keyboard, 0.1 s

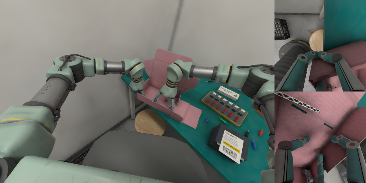R 163 542 358, -10 98 -16, -55 -19 -81, 66, tips 0 -41 146, 35 20 147, -36 21 147. L 6 554 450, 6 99 9, 36 -10 93, 3, tips 0 1 144, 2 -8 146, -18 -8 142. Base. Head 9 49. Camera 1376, 0 76 65, 100 0 0

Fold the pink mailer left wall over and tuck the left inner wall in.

R> a4 r1 s6 e2 L> z10
